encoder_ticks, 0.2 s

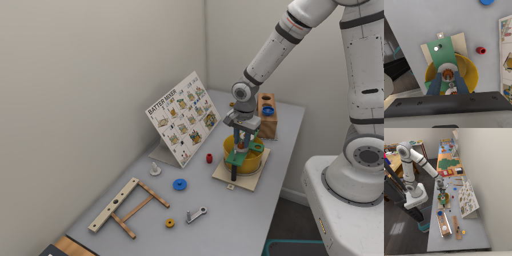R joints 30 15 135 0 30 -85, 370 -183 148, 0 0 -100, 82 -58 0, 30. Torso joints 527. Base. Camera 469 514 741, 9 -80 -60, -100 -7 -7
2395,2222,3582,2044,2387,1080,30,527,0,0,2048

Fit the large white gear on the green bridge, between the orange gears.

2389,2195,3565,2045,2431,1094,30,527,0,0,2048
